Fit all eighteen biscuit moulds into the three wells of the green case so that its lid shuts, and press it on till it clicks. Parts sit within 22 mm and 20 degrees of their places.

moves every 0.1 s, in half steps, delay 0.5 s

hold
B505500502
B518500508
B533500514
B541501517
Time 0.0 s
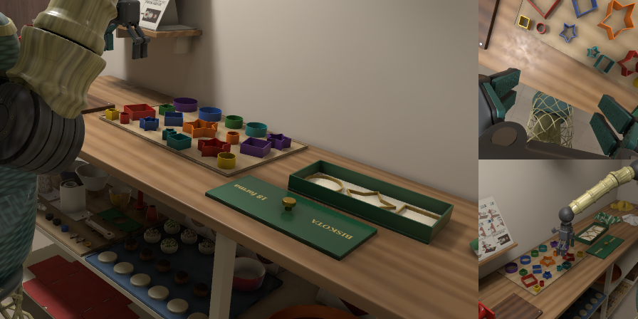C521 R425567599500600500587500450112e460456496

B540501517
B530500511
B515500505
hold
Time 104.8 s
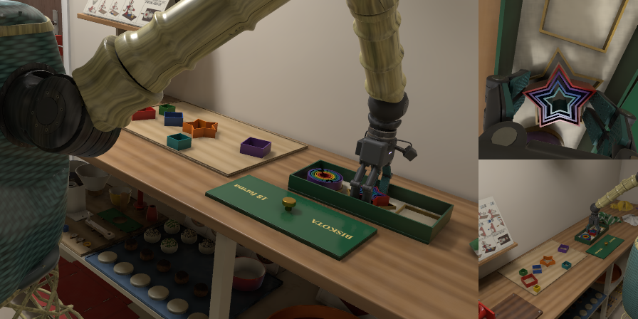C521 R591623526500600500440500420091e537484455

R465462531500504500516
R448480552500506500500e478476535
R431486564500508500500e476474546
R422490567500508500500e473474557
R420490573500506500500e470474560
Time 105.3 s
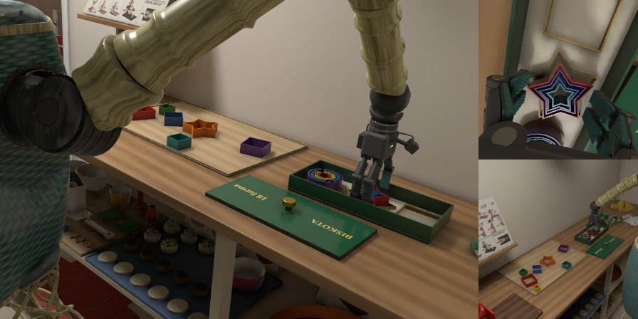C521 R591615527500600500440501420091e533480453

R420492576500506500500e471478563
R418494574500506503500e469480562
R420494573501506501500e468482563
R420494573501506501500e466484562
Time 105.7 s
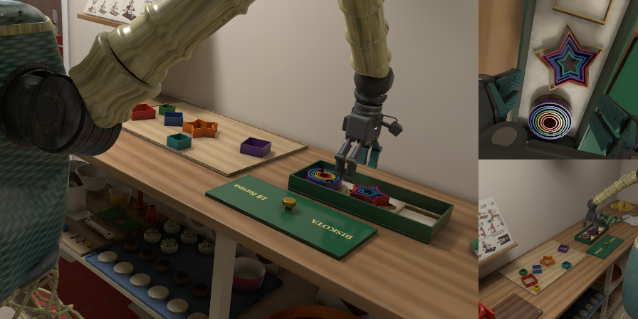C521 R581611536500600500436501423107e529476459

R418496574501506501500e465486563
R418498574501506501500e464488565
R420498573501506501500e462490563
R420498573500506500500e462492563
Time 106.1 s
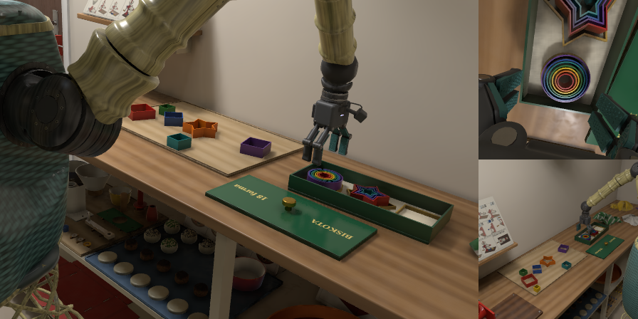C521 R564609552501600500433500426107e522470474

R420496573500506500500e461494562
R421498574501508501500e458496562
R421498574501508501500e458498562
R421500571501506501500e458502559
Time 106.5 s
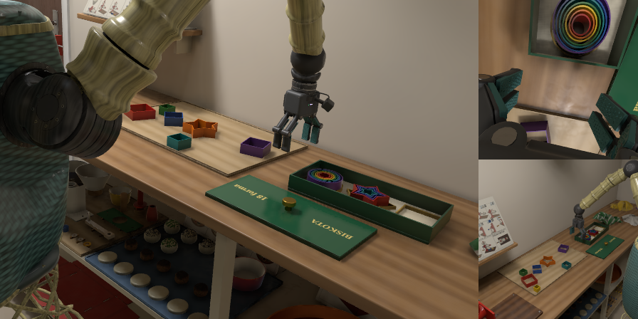C521 R544609570500600500429500430107e512466492

R420500573501506501500e455502559
R421502571501506501500e455506559
R421502574501506501500e455508559
R421504574501506501500e453510558
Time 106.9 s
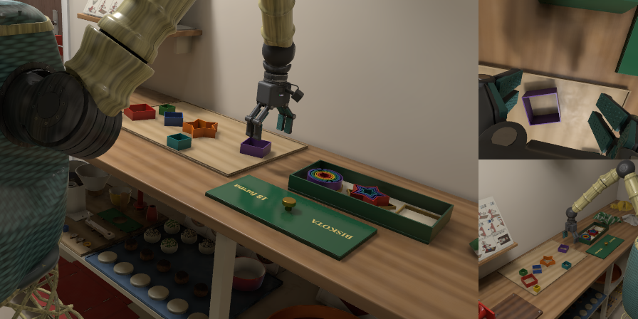C521 R527609585501600500425500434107e502465506

R421506571500506500500e452514559
R421508571500506500500e451516558
R424508571501506501500e452518554
R430510566503506500500e455518551
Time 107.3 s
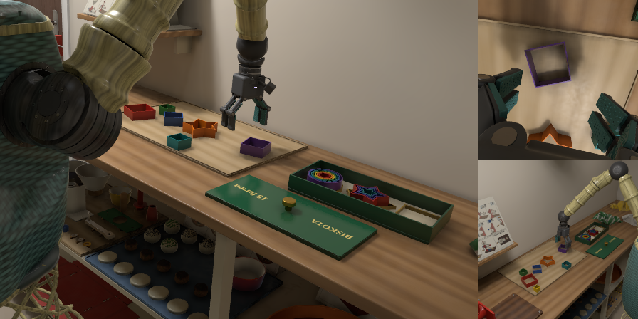C521 R512609599500600500422500437107e494466517

R445514550503506500500
R463516534501504501500
R482510516
R496504504
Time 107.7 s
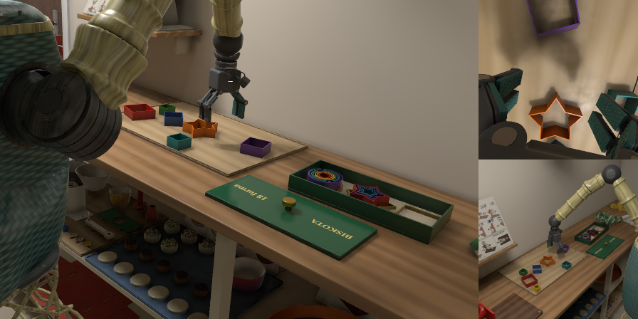C521 R495610615500600499419500441107e483468530

hold
hold
hold
hold
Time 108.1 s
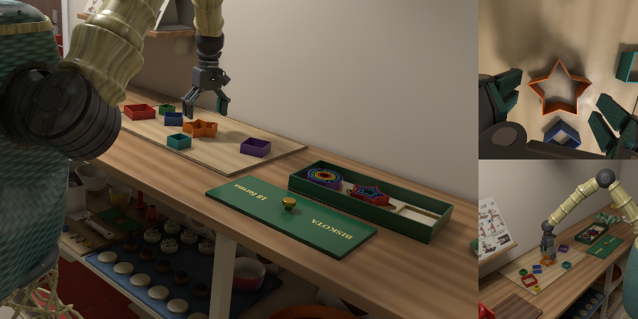C521 R483613626500600500417500444107e475472539

hold
R501500499
hold
hold
hold
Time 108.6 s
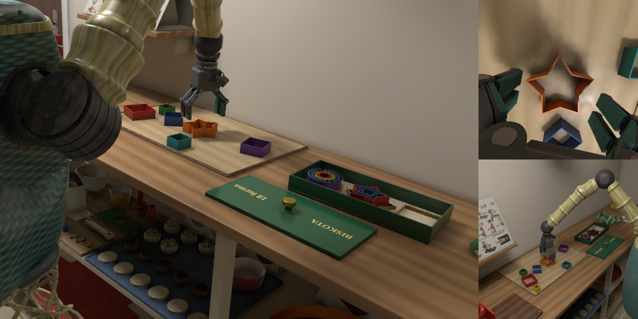C521 R482614627500600500417500444107e475473540

R500528500
R501554499500502500500
R500552500
R500528500
R499508499
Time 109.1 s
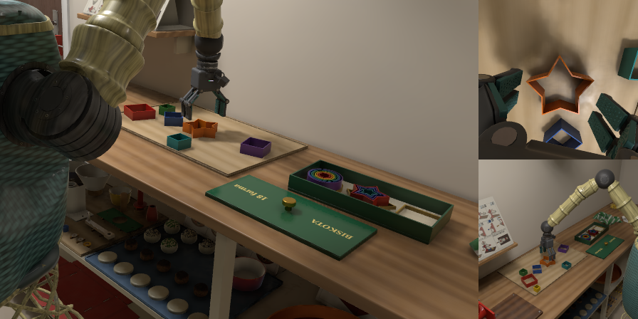C521 R483614627500600500417500444107e475473540

R499502499
hold
R500500500500500500482
hold
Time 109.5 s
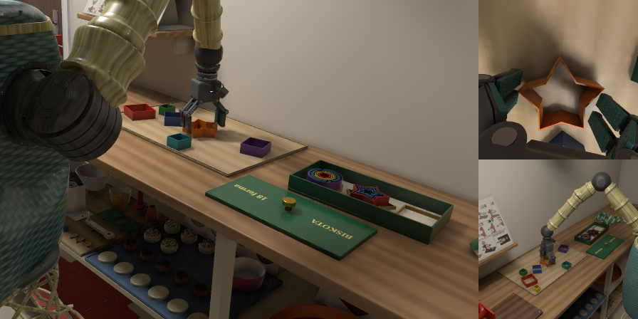C521 R483623627500600500417500445107e475477544

hold
hold
hold
R500500500500500500493
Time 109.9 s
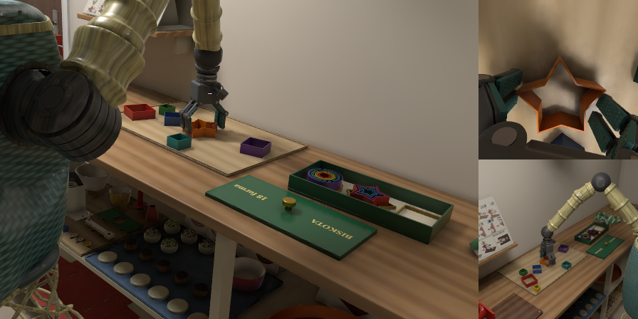C521 R483623626500600500417500445107e475477545

hold
R500502500500500500505
hold
hold
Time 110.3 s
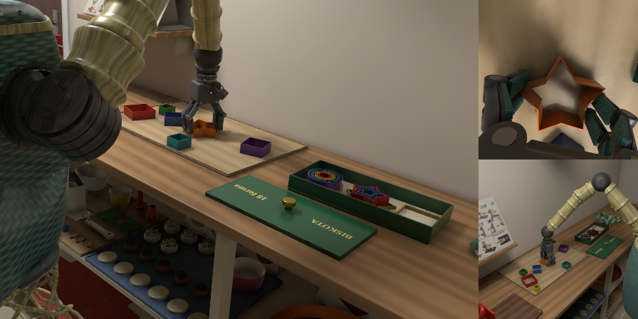C521 R483623626500600500417500445093e475477545

hold
hold
R500486500e503494491
R500468500e501484482
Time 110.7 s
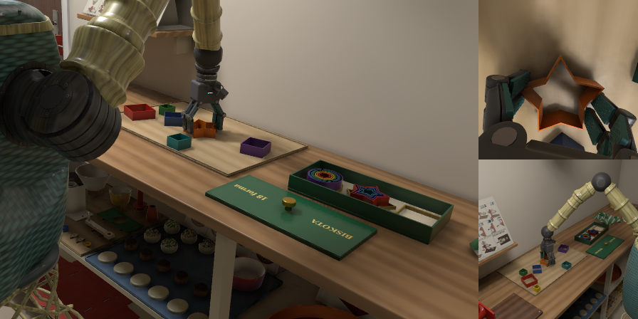C521 R483623626500600500417500445091e475477545

R500448500e498476473
R501438499e496472469
R514450485499498499500e508474466
R530466471499494499500
R552480451500494500500
R569486436500494500500
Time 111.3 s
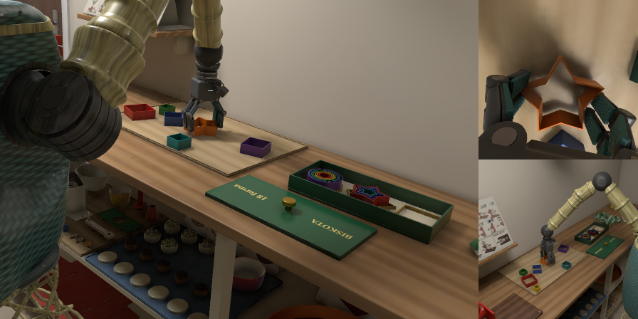C521 R483619626500600500417500445091e475474541

R576492429500494500500e555484442
R579492429500494500500e558486439
R582494426497494500500e555488439
R580492427499494499500
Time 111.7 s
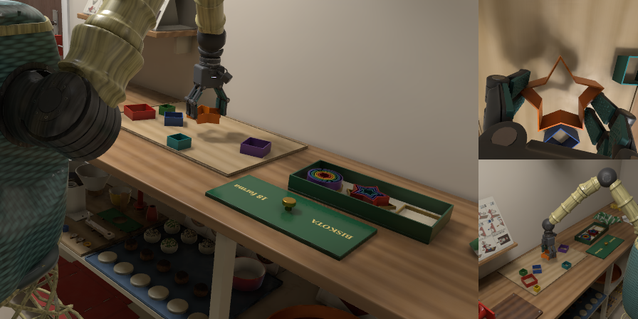C521 R487609622500600500418501443091e478469533

R579494426499492499500
R579496426499492499500e549496436
R580498427499494499500
R580498427500494500500
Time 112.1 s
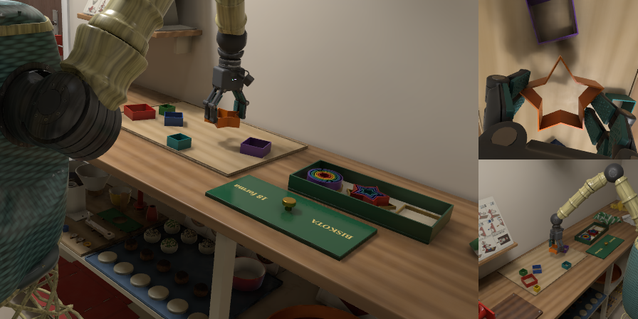C521 R504607607500600501421501439091e491466519

R580498427500494500500e546502434
R579498426499494499500e545506435
R580498427499494499500e541506437
R582500426499494499500e539508435
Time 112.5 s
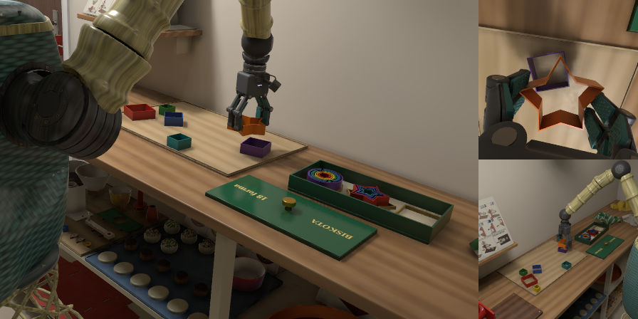C521 R519606593500600501424500435091e499464509

R580498427499494499500e538510434
R579500426499494499500e535514434
R580500427499492499500e534514435
R580502427499492499500e532516437
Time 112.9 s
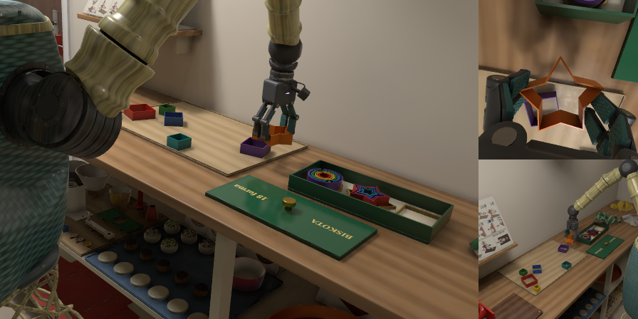C521 R539606575500600501427500431091e511465490

R580502427499494499500e531518438
R579506426499494499500e531522438
R580506427499494499500e530524440
R577508427499494499500e528526444
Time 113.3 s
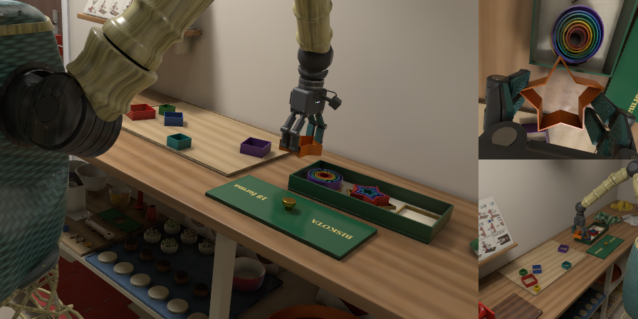C521 R556606559500600501431500428091e520469475

R573508434499494499500e524524448
R564508442499494499500
R547510456499494499500
R529514472
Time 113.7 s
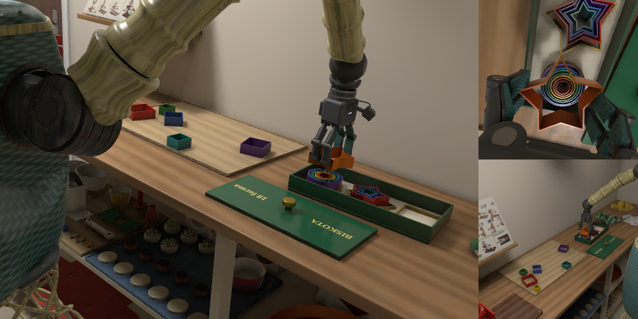C521 R573607543500600501435500424091e527474461

R514510488
hold
hold
hold
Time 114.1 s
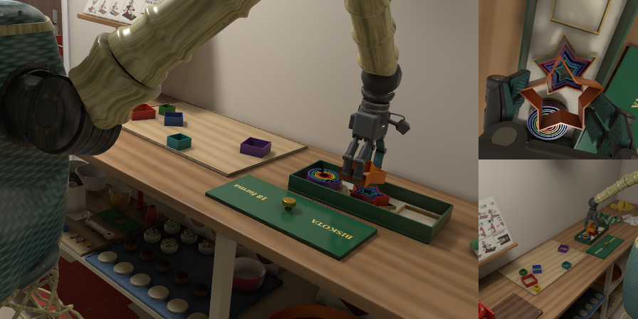C521 R587609531500600500438500421091e532478453

hold
hold
R497498500
R496496502
